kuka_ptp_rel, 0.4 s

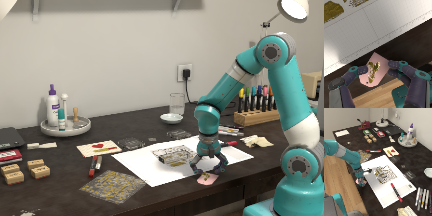R joints 62 13 131 -30 41 146, 156 -278 13, -15 -12 -98, -91 40 9, 36, tips 0 -26 109, 10 25 110, -10 25 109. Torso joints 395. Camera 894 646 581, -50 -82 -29, -86 51 1

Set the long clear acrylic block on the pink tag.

PTP_REL {A1 -0.02, A2 -3.86, A3 -2.35, A4 0.45, A5 7.00, A6 -5.05}
GRIP(59.2)
SET_thumb({thumb_x 0.0, thumb_y -7.8, thumb_z 5.5})
SET_index({index_x 0.0, index_y 7.7, index_z 7.0})
SET_middle({middle_x 0.0, middle_y 7.7, middle_z 7.0})
